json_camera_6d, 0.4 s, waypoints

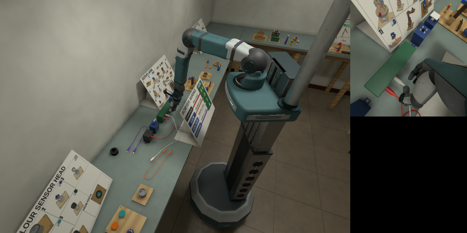R -34 -26 1426, -38 89 24, 27 -15 95, 12, tips 18 28 106, 18 66 108, 6 44 74. Base. Camera 1043, 0 -72 -70
{"arm": {"position": [-0.034, -0.026, 1.426], "rotation": [-0.887, -0.424, 0.185, 0.269, -0.146, 0.952], "gripper": 0.012, "thumb": [0.018, 0.028, 0.106], "index": [0.018, 0.066, 0.108], "middle": [0.006, 0.044, 0.074]}, "base": [0.000, 0.000, 0.000]}

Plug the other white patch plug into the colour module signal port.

{"arm": {"position": [-0.034, -0.027, 1.425], "rotation": [-0.887, -0.422, 0.187, 0.269, -0.145, 0.952], "gripper": 0.012, "thumb": [0.018, 0.028, 0.106], "index": [0.018, 0.066, 0.108], "middle": [0.006, 0.043, 0.074]}, "base": [0.000, 0.000, 0.000]}
